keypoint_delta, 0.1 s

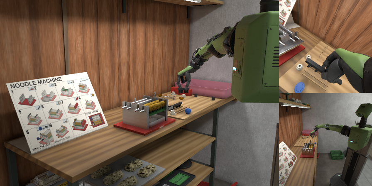R 260 324 1579, -2 99 -15, -84 6 53, 8, tips 15 34 124, 24 57 125, 6 57 125, -10 43 56. Base. Camera 469, 0 22 98, 100 0 0

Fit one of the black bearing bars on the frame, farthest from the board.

R500491500492501503506500494t501515495i499492497m500492497r500500500 B500500500
